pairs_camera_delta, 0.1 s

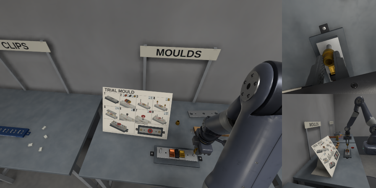R 291 290 692, 0 72 69, -10 69 -72, 20. Base. Camera 796, 0 -72 -69

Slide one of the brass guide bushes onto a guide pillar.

position x=+0 y=+6 z=+5 rotation rx=+0.1 ry=+0.0 rz=+0.0 grip=-20 | base forward=+0 left=+0 turn_left=+0.0
